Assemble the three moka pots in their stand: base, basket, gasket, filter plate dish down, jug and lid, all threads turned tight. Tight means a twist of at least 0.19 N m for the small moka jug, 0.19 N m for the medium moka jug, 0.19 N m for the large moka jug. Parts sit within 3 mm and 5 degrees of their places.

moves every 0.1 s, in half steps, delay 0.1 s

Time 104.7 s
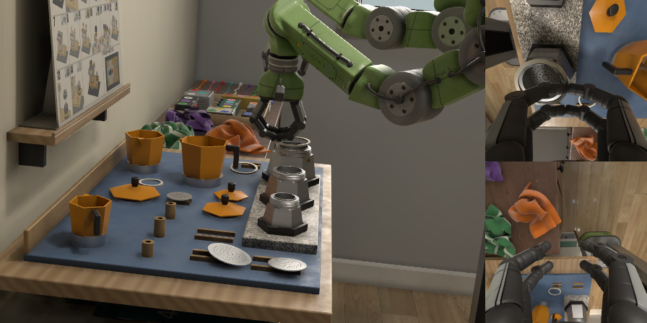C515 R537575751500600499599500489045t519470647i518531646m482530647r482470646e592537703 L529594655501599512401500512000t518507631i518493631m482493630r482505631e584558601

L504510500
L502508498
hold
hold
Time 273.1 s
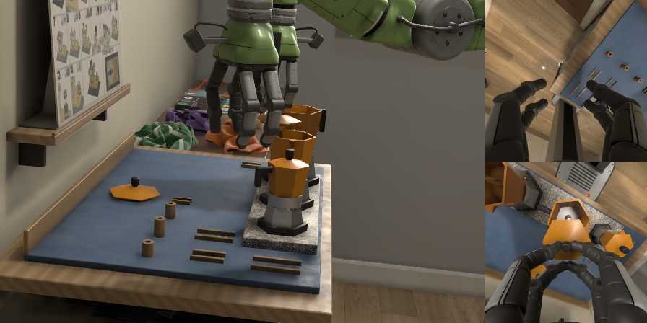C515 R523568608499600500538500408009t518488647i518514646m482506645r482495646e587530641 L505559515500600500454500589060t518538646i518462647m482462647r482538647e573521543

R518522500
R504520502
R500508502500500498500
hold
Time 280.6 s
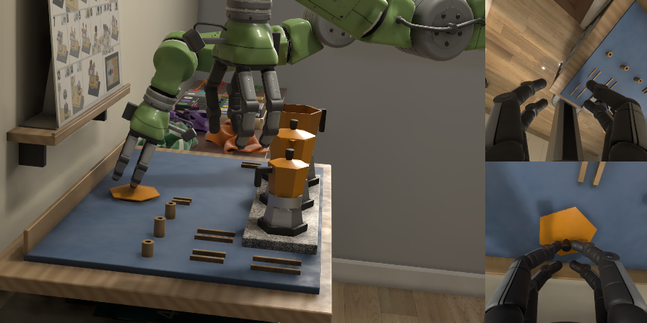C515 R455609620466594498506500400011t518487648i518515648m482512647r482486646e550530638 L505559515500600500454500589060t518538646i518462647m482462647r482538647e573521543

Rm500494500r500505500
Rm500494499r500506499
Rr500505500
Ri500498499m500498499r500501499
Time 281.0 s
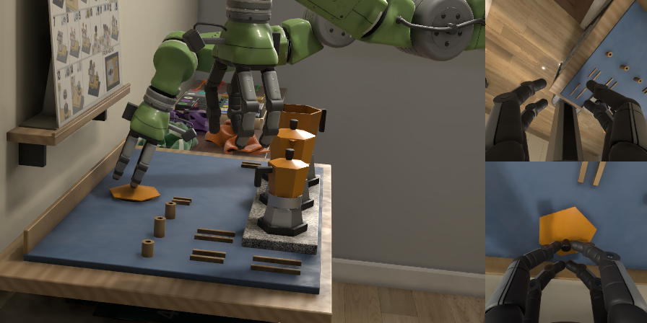C515 R455610620466594498506500400013t518486647i518515647m482506647r482492647e550530638 L505559515500600500454500589060t518538646i518462647m482462647r482538647e573521543

Rt500505498i500493497m500494497r500505497
Rt500508497i500488496m500489495r500510495
Rt500510496i500486495m500487494r500513494
Rm500487494
hold
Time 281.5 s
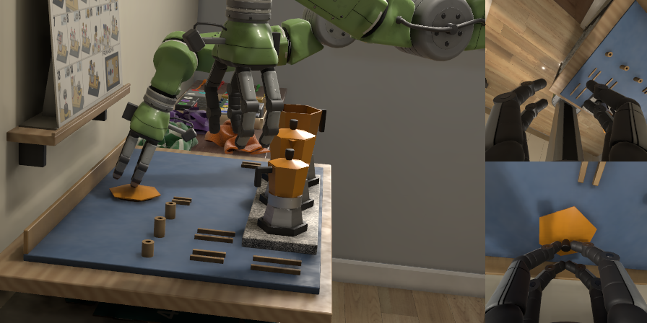C515 R455610620466594498506500400010t518487646i518513646m482504646r482493646e550530638 L505559515500600500454500589060t518538646i518462647m482462647r482538647e573521543

hold
R522486501
R543470503
R562448513498498500500
R573426524498496500500
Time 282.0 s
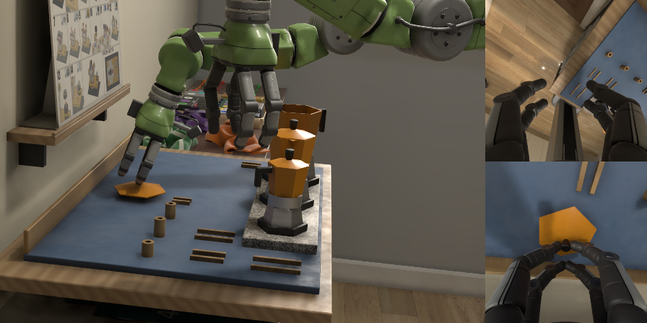C515 R459607620466594498506500400009t518487646i518513646m482504646r482493646e555534639 L505559515500600500454500589060t518538646i518462647m482462647r482538647e573521543

R580416531500494500500
R582412533500494500500
R581410535500494498500
R583410535500494498500
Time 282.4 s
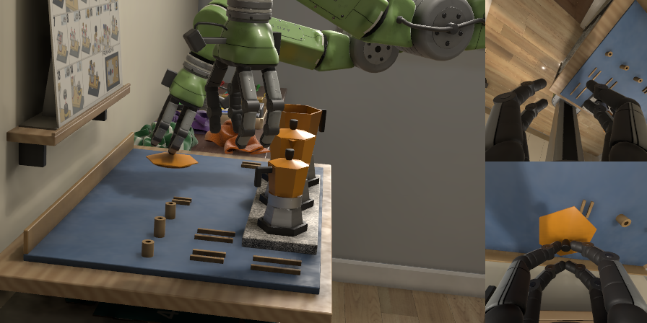C515 R474591626465593496510500400009t518487646i518513646m482504646r482493646e571542644 L505559515500600500454500589060t518538646i518462647m482462647r482538647e573521543

R585414534502494498500
R589420536502494498500
R595428541500494498500
R604442544500492498500
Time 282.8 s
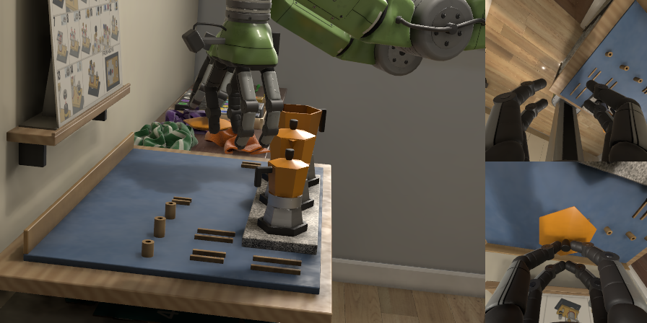C515 R491573632465594495514500401009t518487646i518513646m482504646r482493646e585542648 L505559515500600500454500589060t518538646i518462647m482462647r482538647e572521543

R610456545500492498500
R612468547502492498500
R610478545502492498500
R602484542500492498500
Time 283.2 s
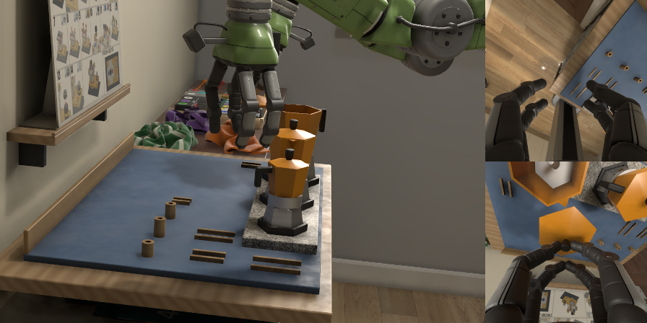C515 R513563642465593493520500402009t518487646i518513646m482504646r482493646e602542652 L505559515500600500454500589060t518538646i518462647m482462647r482538647e572521543

R587494534500494498500
R568504526
R540514515502498498500
R517518508
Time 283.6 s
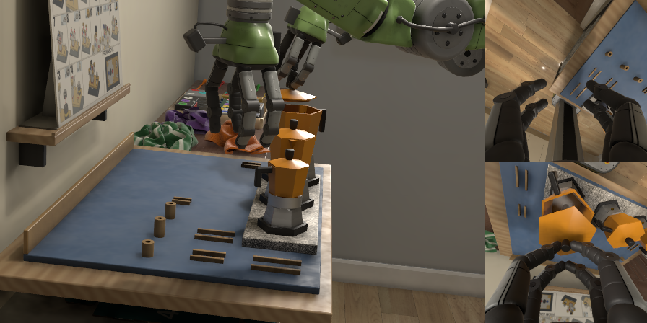C515 R531562649465593492524500403009t518487646i518513646m482504646r482493646e619541653 L505559515500600500454500589060t518538646i518462647m482462647r482538647e572521543

R504514504
R502508502
R502502500
hold
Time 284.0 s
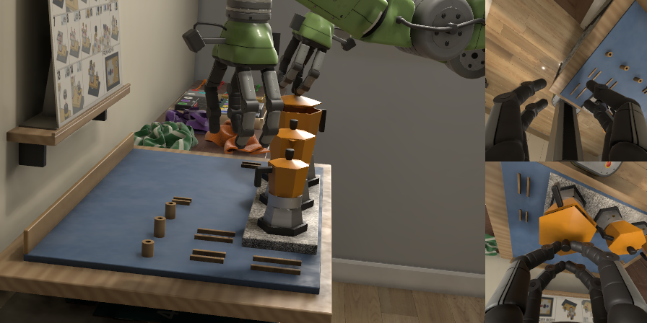C515 R533565650466594492524500403009t518487646i518513646m482504646r482493646e622542653 L505559515500600500454500589060t518538646i518462647m482462647r482538647e572521543

hold
hold
hold
hold
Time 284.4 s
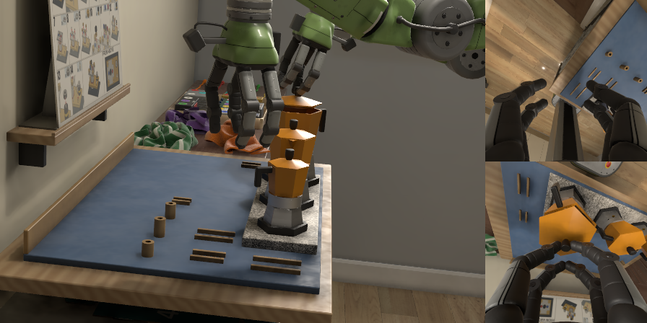C515 R533565649466594492524500403009t518487646i518513646m482504646r482493646e622542653 L505559515500600500454500589060t518538646i518462647m482462647r482538647e572521543

hold
hold
hold
R504500500
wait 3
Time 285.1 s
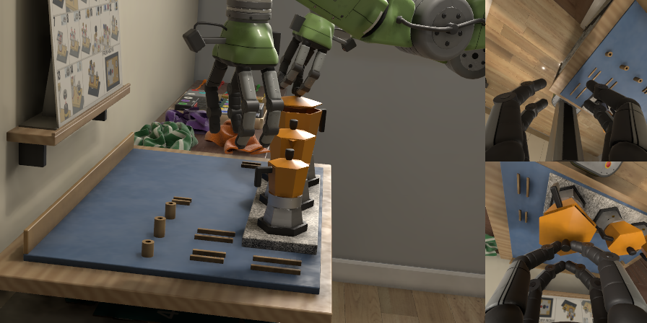C515 R533565649466594492524500403009t518487646i518513646m482504646r482493646e622542653 L505559515500600500454500589060t518538646i518462647m482462647r482538647e572521543

R502500498
R503502494500502500500
R505508495
R504514500
R502516502
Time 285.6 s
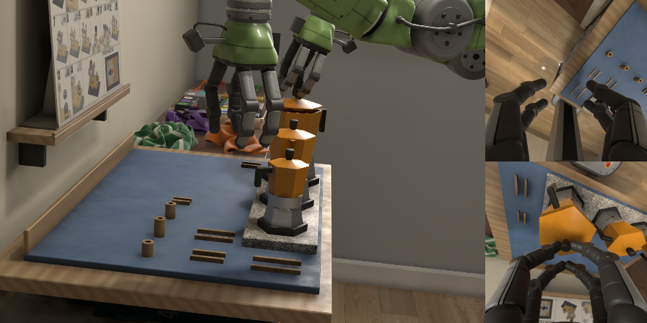C515 R533566648466594492523500403009t518487646i518513646m482504646r482493646e623543653 L505559515500600500454500589060t518538646i518462647m482462647r482538647e572521543

R502514500
hold
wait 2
R502504502t500507497i500491496m500491495r500509496
Rt500502499i500497499m500497499r500503499
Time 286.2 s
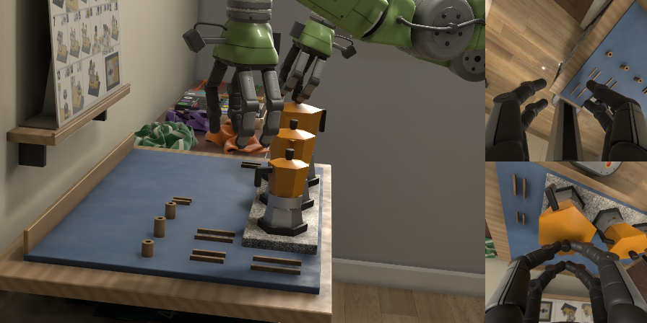C515 R533568648466594492523500403009t518487646i518513646m482504646r482493646e623543653 L505559515500600500454500589060t518538646i518462647m482462647r482538647e572521543

Rt500499500i500501500m500501500r500499500
Rt500498500i500501500m500501500r500499500
R502500502t500498500i500502500m500502500r500498500
Rt500498500i500503500m500502500r500498500
Rt500495500i500506500m500507500r500493500
Rt500494500i500508500m500514500r500490500
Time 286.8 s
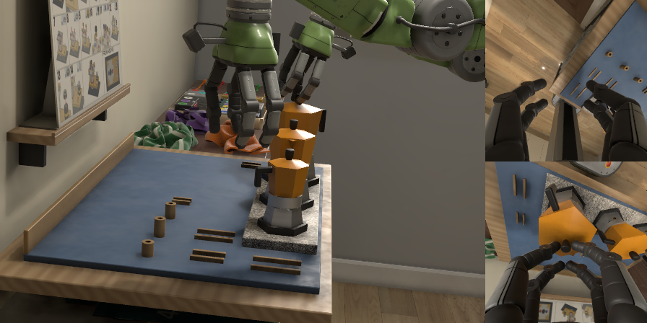C515 R533569648466594492523500403016t518484646i518516646m482507646r482490646e623544653 L505559515500600500454500589060t518538646i518462647m482462647r482538647e572521543

Rt500496500i500505500r500491500
Ri500501500
R502488500r500497500
R496466502
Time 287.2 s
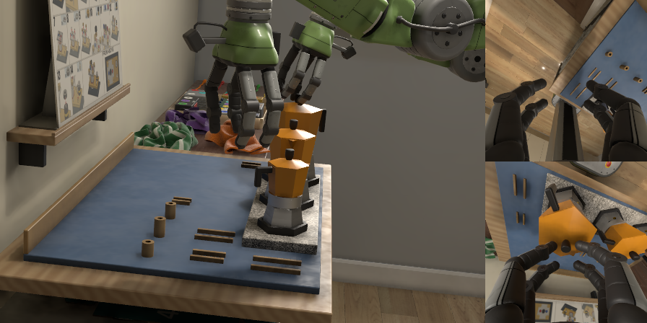C515 R533569648466594492523500403026t518479646i518522646m482520646r482480646e624544653 L505559515500600500454500589060t518538646i518462647m482462647r482538647e572521543

R469460508500500498500
R427472513
R393484519500500496500
R378492525501500494500
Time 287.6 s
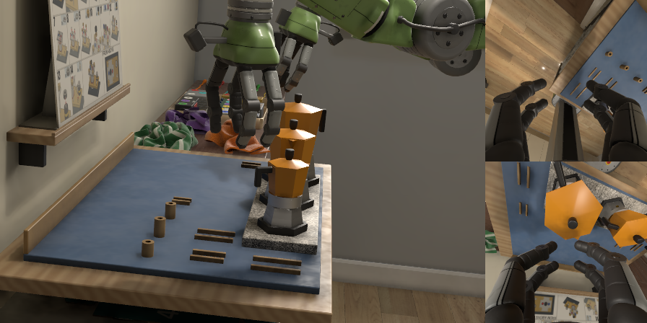C515 R523562650468594492523500403025t518479646i518521646m482521646r482479646e613541653 L505559515500600500454500589060t518538646i518462647m482462647r482538647e572521543

R388492543503500492500
R416492572503500490500
R463490599505500487500
R513488613504500485500
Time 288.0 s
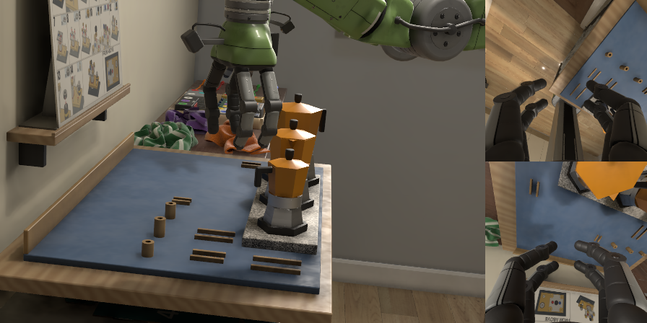C515 R502561661476597493524499403025t518479646i518521646m482521646r482479646e588536655 L504559515500600500454500589060t518538646i518462647m482462647r482538647e572521543

R550488617504502485500
R562488616506502483500
R564492611506500481500
R559492606506500481500
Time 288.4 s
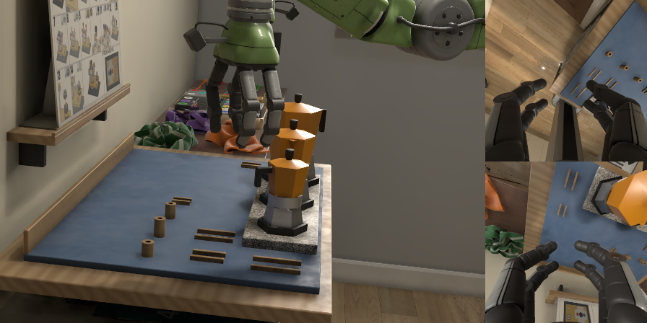C515 R512559685487599496523499403025t518479646i518521646m482521646r482479646e586529662 L505559515500600500454500589060t518538646i518462647m482462647r482538647e573521543

R553494594504500483500
R546494579505500487500
R537496560505500489500
R527496541e493496513
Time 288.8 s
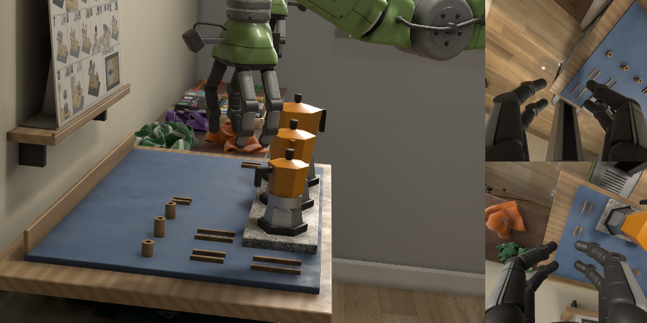C515 R522558703497600498523499403025t518479646i518521646m482521646r482479646e587521667 L505559515500600500454500589060t518538646i518462647m482462647r482538647e572521543

R517496522502500496500
R507498509
hold
hold
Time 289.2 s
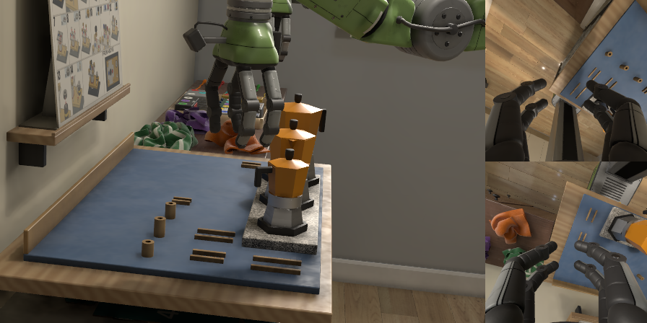C515 R525557708500600499523499403025t518479646i518521646m482521646r482479646e586520669 L505559515500600500454500589060t518538646i518462647m482462647r482538647e572521543

hold
hold
R504498500
hold
hold
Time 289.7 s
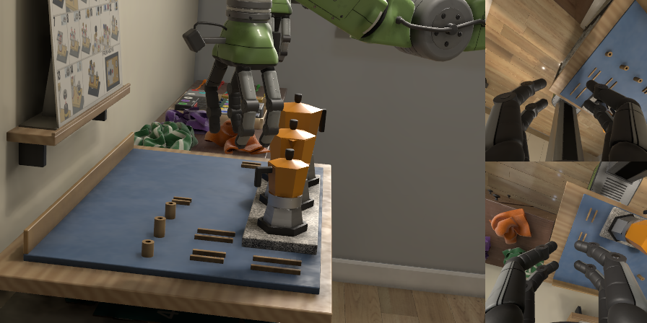C515 R525557708500600499523499403025t518479646i518521646m482521646r482479646e586520669 L505559515500600500454500589060t518538646i518462647m482462647r482538647e572521543

hold
hold
hold
hold
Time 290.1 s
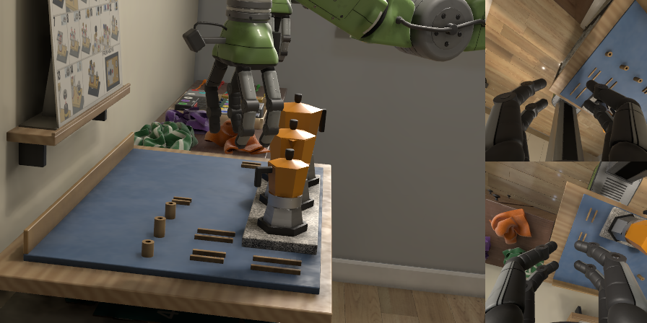C515 R525557708500600499523499403025t518479646i518521646m482521646r482479646e586520669 L505559515500600500454500589060t518538646i518462647m482462647r482538647e572521543

hold
hold
hold
hold
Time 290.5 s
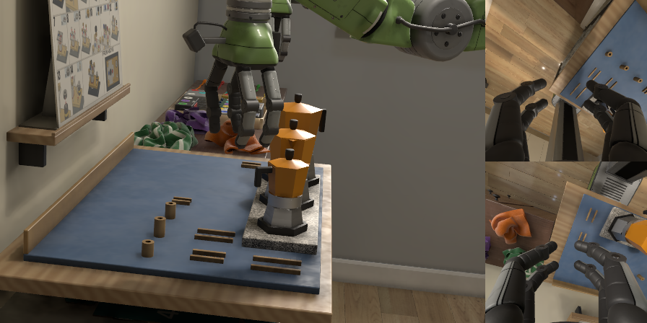C515 R525557708500600499523499403025t518479646i518521646m482521646r482479646e586520669 L505559515500600500454500589060t518538646i518462647m482462647r482538647e572521543

done
